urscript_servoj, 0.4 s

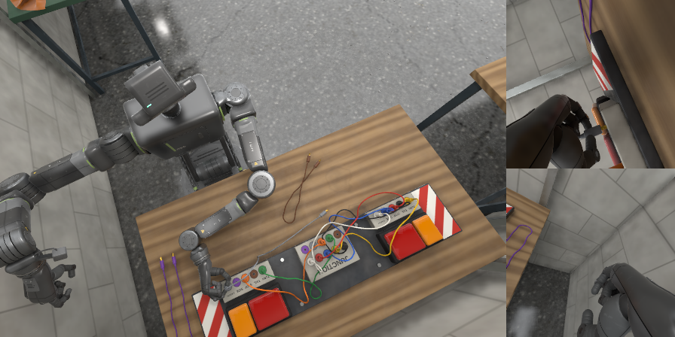R joints 133 87 -89 112 -102 95 -137, 422 -470 1041, 0 0 -100, 92 -38 0, 15, tips 17 26 107, 17 68 108, 6 43 74, -10 40 66, -22 39 59. L joints 90 -5 -96 76 4 -86 19, 645 -71 899, 70 65 -29, -69 72 -5, 1, tips 17 -36 105, 19 -58 107, 6 -46 63, -10 -44 55, -22 -42 51. Torso joints 186. Base. Camera 553 95 1781, -30 9 -95, 41 91 -4
servoj([2.3160, 1.5174, -1.5570, 1.9504, -1.7870, 1.6647, -2.3986]) # right
rq_move(216) # right
set_thumb([0.017, 0.026, 0.107]) # right
set_index([0.017, 0.068, 0.108]) # right
set_middle([0.006, 0.043, 0.074]) # right
set_ring([-0.010, 0.040, 0.066]) # right
set_little([-0.022, 0.039, 0.059]) # right
servoj([1.5769, -0.0791, -1.6739, 1.3350, 0.0685, -1.4936, 0.3370]) # left
rq_move(252) # left
set_thumb([0.017, -0.036, 0.105]) # left
set_index([0.019, -0.058, 0.107]) # left
set_middle([0.006, -0.046, 0.063]) # left
set_ring([-0.010, -0.044, 0.055]) # left
set_little([-0.022, -0.042, 0.051]) # left
set_torso([0.186])
set_base([0.000, 0.000, 0.0000])

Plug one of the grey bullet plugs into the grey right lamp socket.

servoj([2.3170, 1.5162, -1.5557, 1.9489, -1.7869, 1.6653, -2.3993]) # right
set_thumb([0.017, 0.025, 0.107]) # right
set_little([-0.021, 0.039, 0.059]) # right
servoj([1.5330, -0.0676, -1.6562, 1.3446, -0.0047, -1.4907, 0.3734]) # left
rq_move(255) # left
set_thumb([0.022, -0.062, 0.088]) # left
set_index([0.025, -0.034, 0.086]) # left
set_base([0.000, 0.000, -0.0002])
